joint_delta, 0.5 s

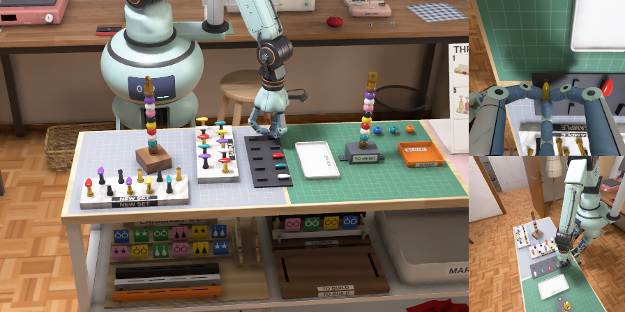R joints -41 43 102 -9 31 78, 360 336 25, -1 -1 -100, 87 -49 0, 10, tips 0 -16 133, 9 6 132, -11 6 132. Torso joints 287. Base. Camera 1926 93 965, -84 8 -54, 8 100 1

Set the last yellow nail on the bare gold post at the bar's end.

R545430507518557279490t500504498i496497497m503499498 B500500500
